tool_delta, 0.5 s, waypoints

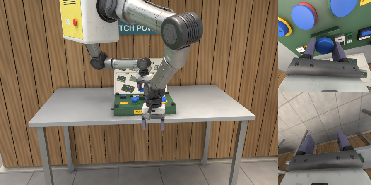R 65 481 921, 0 100 0, -99 0 12, 67. L 32 479 1447, 0 100 0, -90 0 43, 50. Base. Camera 614, 0 33 94, 100 0 0

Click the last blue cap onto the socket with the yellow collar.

R500500500500500501500 L504376494500500494490 B500500500
